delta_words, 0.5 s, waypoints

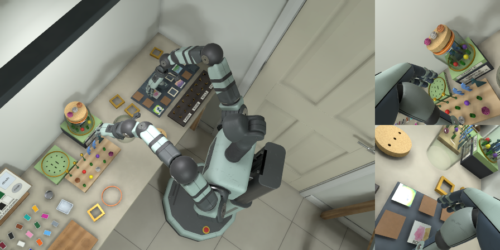R 43 1418 796, 24 97 7, -80 24 -56, 81, tips 13 -10 103, 18 89 104, 3 90 105, -11 90 102. L -156 1259 475, 0 100 0, 96 0 -28, 81, tips 13 10 103, 18 -89 104, 3 -89 105, -11 -90 102. Base. Camera 1526, 13 91 39, 99 -14 0

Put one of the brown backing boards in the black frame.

R left 39 down 5 near 29 tipnear 5 ccw 17 tipleft 8 L right 0
